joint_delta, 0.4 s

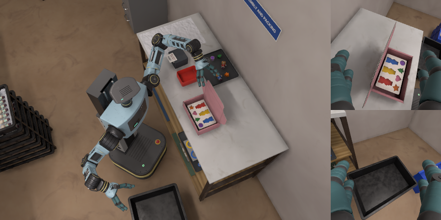R joints -29 25 80 141 88 -89 58, 317 -444 937, 84 13 -53, 27 -94 20, 112, tips 19 -66 131, 19 66 131, -19 66 131, -19 -66 131. L joints 55 114 -18 114 -51 68 -88, 412 368 1127, 69 -33 -64, -32 -94 14, 112, tips 19 66 131, 19 -66 131, -19 -66 131, -19 66 131. Torso joints 544. Base. Camera 668 -530 2519, -25 38 -89, 87 49 -3

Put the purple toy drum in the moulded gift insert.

R500498500500499500498500 L536526454488504506487480t500487500i500512500m500512500r500488500 B500500500
